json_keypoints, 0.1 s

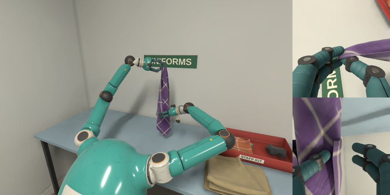R 571 -53 243, 28 85 -44, -95 31 0, 36, tips 0 -27 146, 12 26 147, -12 26 147. L 619 -30 581, 63 -75 -21, -12 17 -98, 0, tips 0 5 146, 12 -3 146, -12 -4 148. Base. Camera -442 -457 735, 84 45 -32, 46 -89 -3
{"right": {"points": [537.8, -154.9, 295.9, 597.8, -61.2, 243.0, 544.8, -44.0, 242.8], "thumb": [0.0, -27.0, 145.7], "index": [11.5, 25.8, 147.0], "middle": [-11.5, 25.9, 146.8]}, "left": {"points": [543.7, 60.0, 606.3, 617.7, -28.4, 571.5, 620.1, -31.8, 591.1], "thumb": [0.0, 4.6, 146.1], "index": [11.5, -3.3, 146.0], "middle": [-11.5, -4.0, 147.8]}, "base": [0.0, 0.0, 0.000]}

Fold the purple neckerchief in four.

{"right": {"points": [537.8, -155.3, 295.8, 598.0, -61.7, 242.9, 544.6, -44.2, 242.8], "thumb": [0.0, -27.6, 145.7], "index": [11.5, 25.9, 146.9], "middle": [-11.5, 26.0, 146.7]}, "left": {"thumb": [0.0, -10.9, 138.8], "index": [11.5, 6.6, 141.9], "middle": [-11.5, 8.4, 141.8]}, "base": [0.1, 0.0, 0.000]}
